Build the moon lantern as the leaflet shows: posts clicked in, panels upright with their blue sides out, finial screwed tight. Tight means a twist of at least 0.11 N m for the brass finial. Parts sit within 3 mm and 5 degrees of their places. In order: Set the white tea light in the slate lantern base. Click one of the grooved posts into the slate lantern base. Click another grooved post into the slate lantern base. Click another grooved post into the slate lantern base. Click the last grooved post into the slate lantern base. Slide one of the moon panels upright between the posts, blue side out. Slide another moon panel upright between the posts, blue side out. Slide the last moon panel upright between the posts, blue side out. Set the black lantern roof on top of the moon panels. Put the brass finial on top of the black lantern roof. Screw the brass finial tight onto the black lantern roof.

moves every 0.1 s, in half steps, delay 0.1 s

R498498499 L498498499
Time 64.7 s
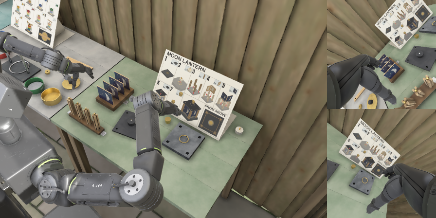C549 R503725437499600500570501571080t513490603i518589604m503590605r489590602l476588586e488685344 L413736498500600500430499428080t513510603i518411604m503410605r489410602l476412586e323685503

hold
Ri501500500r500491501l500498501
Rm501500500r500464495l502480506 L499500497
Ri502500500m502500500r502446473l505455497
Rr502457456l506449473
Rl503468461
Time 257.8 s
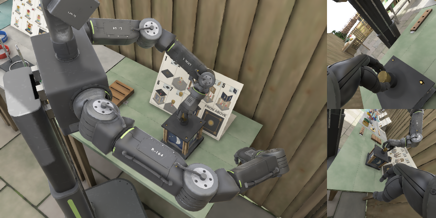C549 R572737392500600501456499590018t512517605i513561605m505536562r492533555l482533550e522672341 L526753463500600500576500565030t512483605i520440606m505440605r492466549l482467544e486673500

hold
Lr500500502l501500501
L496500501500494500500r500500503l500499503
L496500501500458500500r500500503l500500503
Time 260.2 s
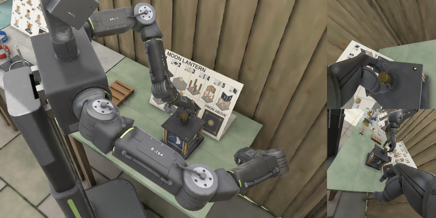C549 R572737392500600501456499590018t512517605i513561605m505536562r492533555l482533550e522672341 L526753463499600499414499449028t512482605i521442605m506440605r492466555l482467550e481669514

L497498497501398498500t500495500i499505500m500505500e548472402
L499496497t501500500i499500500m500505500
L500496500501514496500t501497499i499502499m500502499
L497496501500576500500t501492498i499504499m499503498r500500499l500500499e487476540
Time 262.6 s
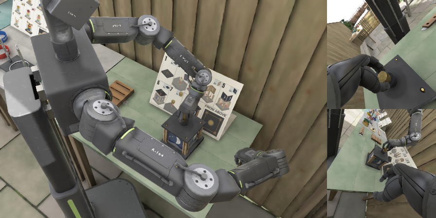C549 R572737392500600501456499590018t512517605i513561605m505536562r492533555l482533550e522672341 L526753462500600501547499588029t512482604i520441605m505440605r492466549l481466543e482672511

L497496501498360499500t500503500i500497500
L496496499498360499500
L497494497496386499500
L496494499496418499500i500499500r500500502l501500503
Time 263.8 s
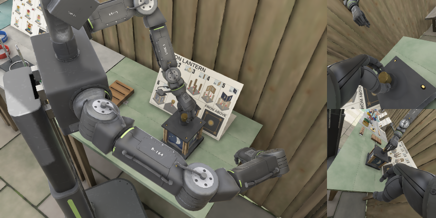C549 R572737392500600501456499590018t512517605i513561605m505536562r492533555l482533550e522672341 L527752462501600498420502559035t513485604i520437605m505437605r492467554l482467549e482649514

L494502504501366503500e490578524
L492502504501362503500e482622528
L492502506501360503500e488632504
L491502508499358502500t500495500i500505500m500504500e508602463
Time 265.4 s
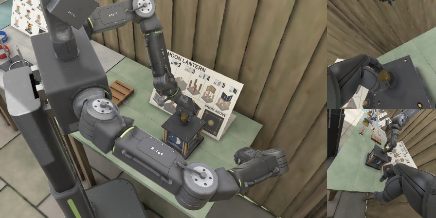C549 R572737392500600501456499590018t512517605i513561605m505536562r492533555l482533550e522672341 L526753462500600500410500543024t512479604i520442605m505443604r492466551l483467547e479656519

L495496503498640499500
L496496501498640499500r500500498l500500498e526492456
L496496501500640500500e523528463
Re503500505 L495498503502640501500e515564474
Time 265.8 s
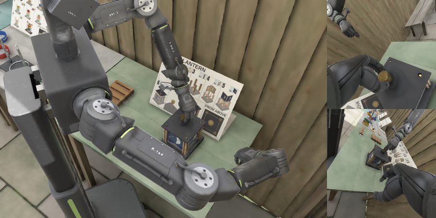C549 R573737392500600501456499590018t512517605i513561605m505536562r492533555l482533550e522672341 L526753462501600499472502596024t512480604i520443605m505444605r492466549l482467545e482652513

L494498506504640501500t502487497r500499498l500499499e514590471
L496498507504638501500e515602455
L495500509504636501500e519600431
L496500507504612501500t500494499i500503500m500502500e519580426
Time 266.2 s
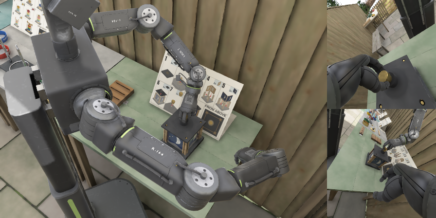C549 R572737392500600501456499590018t512517605i513561605m505536562r492533555l482533550e522672341 L526752462500600499552500586024t513479604i520442605m505444605r492465548l482466544e485667507

L496500505502570501500t499500500i500501500m500501500r500501501l500501501e512552447
L497500503502532501500t499502500i500500499m500499500
Lt500502500i500499500m500499500
Lt500502500i500498500m500498500
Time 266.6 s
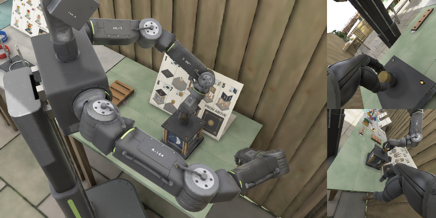C549 R572737392500600501456499590018t512517605i513561605m505536562r492533555l482533550e522672341 L526753462500600500576500566027t512481604i520441605m505442605r492466549l482467544e486673501

L495498503t500503500i500497500m500497500
Lm500497500
Lm500498499
L496498501500492500500i500498500m500498500r500500502l501500501
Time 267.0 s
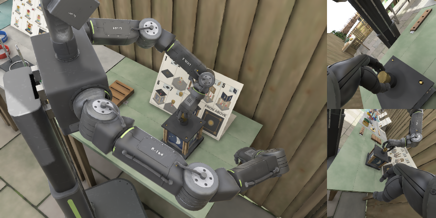C549 R572737392500600501456499590018t512517605i513561605m505536562r492533555l482533550e522672341 L526753463500600500576500565033t512484604i520438605m505439605r492466549l482467544e486673501

L496498501500454500500r500500503l500500503
L497498501500410500500r500501503
L497498503500376500500r499499504
L497498503499364497500r500499503l500500501
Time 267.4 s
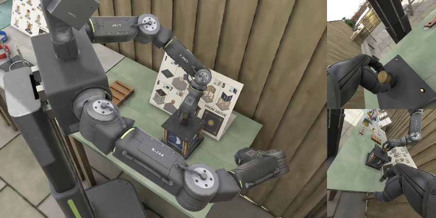C549 R573737392500600501456499590018t512517605i513561605m505536562r492533555l482533550e522672341 L526753462499600502543499590034t512484604i520437605m505437605r492467552l482467547e482671511

L496496501497360497500r500499503l500500501
L495496496497364497500l500500501
L495494496496390499500l500500501
L496494499496422499500l501500502
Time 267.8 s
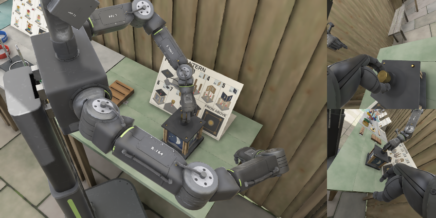C549 R572737392500600501456499590018t512517605i513561605m505536562r492533555l482533550e522672341 L526753462499600501467499594034t512484604i520437605m505437605r492466555l482467548e478660521

L497496501496446499500
L497498501498456499500
L496498501498458499500
L496498501498458499500e514470471
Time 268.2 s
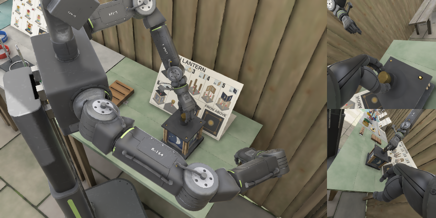C549 R572737392500600501456499590018t512517605i513561605m505536562r492533555l482533550e522672341 L526752462500600499438500578034t512484604i520437605m505437605r492466555l482467550e481651516

L498496499500446500500e508482482
L499498502500416500500e506498487
L499500504502388501500e502520501
L496502505502370501500t501500500e497566516
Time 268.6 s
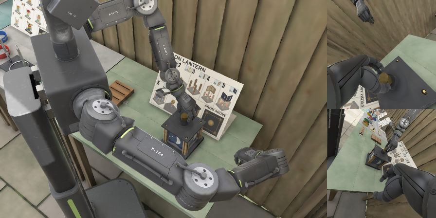C549 R572737392500600501456499590018t512517605i513561605m505536562r492533555l482533550e522672341 L527752462501600498412501547035t512485604i520437605m505437605r492466555l482467550e482649514

L492502504502362501500e487608525
L490502503501360503500t501499500e489630509
L492502506499358502500i500504500m500504500e503614473
L493500502499358502500i500505500m500505500e532550424
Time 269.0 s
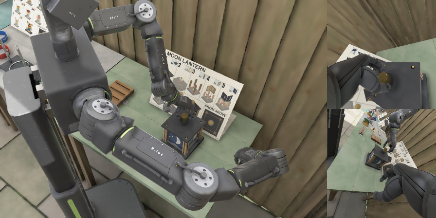C549 R572737392500600501456499590018t512517605i513561605m505536562r492533555l482533550e522672341 L526753463500600499405499468034t513485604i520438605m505438605r492466555l482467550e481668515

L496498501500376500500i500505500m500505500e550486397
L499496497503420499500i500505500m500505500
L501496498503480497500i500501500m501500500
L500496500501548498500t500495499i499502499m500502499
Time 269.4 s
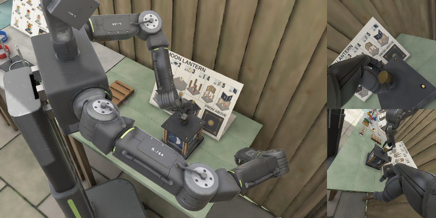C549 R573738392500600501456499590018t512517605i513561605m505536562r492533555l482533550e522672341 L526753462499600500434500424029t513484604i520443605m505443606r492466555l482467550e487666503

L497498503498600499500t500490499i499503499m500503499r500500498l500500498e474486565
L497498503498628499500t501488498i499505499m500505498e460488588
L497498503499636497500r500500497
L497498501499640497500t499489498i500507499m500506498l500500498e466462564
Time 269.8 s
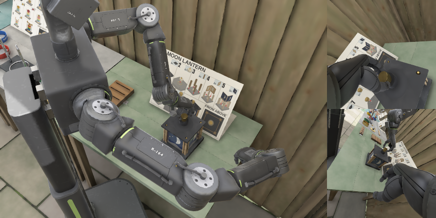C549 R572737392500600501456499590018t512517605i513561605m505536562r492533555l482533550e522671341 L526753463499600500401499489024t514480604i520443605m506444605r492466553l482467548e482663515

L496498501499640497500r500500498e478444539
L496498501498640499500r500500498l501500498
L495498503500640500500r500500498l501499498
L497498503500640500500
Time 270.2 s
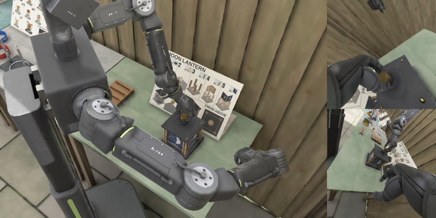C549 R572737392500600501456499590018t512517605i513561605m505536562r492533555l482533550e522672341 L526753462500600500418500557024t513481604i520444605m506444605r492466551l483467546e480653518

L497496503498640499500r500500498l500500498e522486461
L497496503498640499500e520520467
Re503504505 L494498504501642503500r499500498l500500498e515558474
Re503506505 L496498507504640501500e514584471
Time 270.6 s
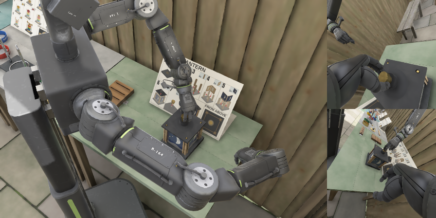C549 R573737392500600501456499590018t512517605i513561605m505536562r492533555l482533550e522672341 L526752461501600498487502599024t513481604i520445605m506444605r492466549l482466544e483654513

L495500509504640501500e514598458
L497500509504638501500r500499499l500499500e515602437
L497500508504620501500t500493498i499503499m500503499e517586425
L496500505504580501500t500499500i500501500m500501500r500500501l500501500e511558442
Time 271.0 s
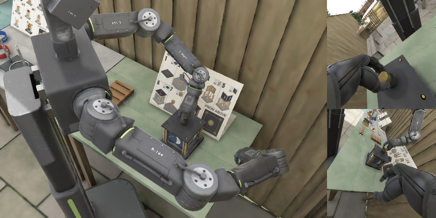C549 R572737392500600501456499590018t512517605i513561605m505536562r492533555l482533550e522672341 L526752462500600499563500578024t513481604i520444605m506444605r492465548l482465543e485670505

L496500505502522501500t500501500i500499500m500499500r500501501l500501500
L496500505502454501500t500502500i500499500m500499500
L496500507500402500500t500502500i500498500m500498500
L496498505500372500500t500503500i500498500m500498500
